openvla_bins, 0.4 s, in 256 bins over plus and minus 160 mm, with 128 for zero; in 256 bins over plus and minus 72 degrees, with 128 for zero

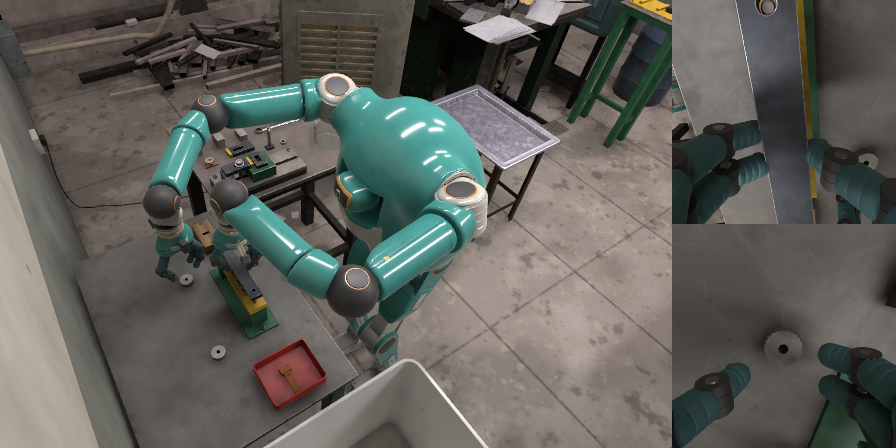R -374 109 1180, -5 66 75, 61 -58 54, 43, tips 0 -31 146, 12 30 146, -12 30 147. L -226 92 1110, -9 61 78, -91 26 -31, 22, tips 0 21 146, 12 -20 146, -12 -16 145. Base. Camera 1033, 5 -67 -74

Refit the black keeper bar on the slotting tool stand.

128 128 128 128 128 128 88 128 128 128 128 128 128 128 128 128 128 130 130 128 128 128 14 128 128 128 128 128 128 128 128 128 128 128 128
